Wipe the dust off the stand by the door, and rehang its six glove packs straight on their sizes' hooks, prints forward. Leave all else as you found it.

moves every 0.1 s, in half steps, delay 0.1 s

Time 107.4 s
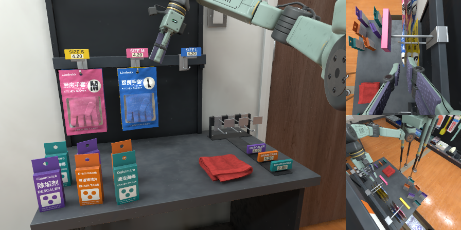C514 R487502457459591491478500597014e582483420

R484536496e501514503
R486530497499500502500e501510503
R492516498
R498506499
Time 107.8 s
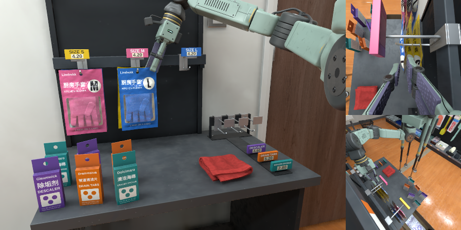C514 R483509457459591490478500597014e581487421

hold
R502498501500500500486
hold
R500500500
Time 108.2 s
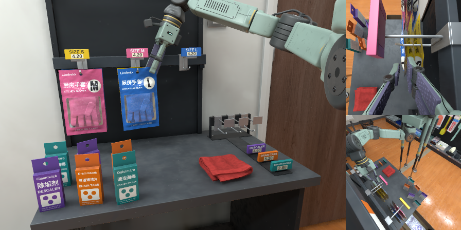C514 R483510457459590490478500597013e581487421

hold
hold
hold
R501500498
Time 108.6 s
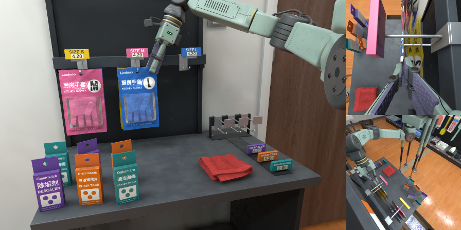C514 R483510457459590490478500597001e581487421

R502494492
R505490482
R506488474
R508490466
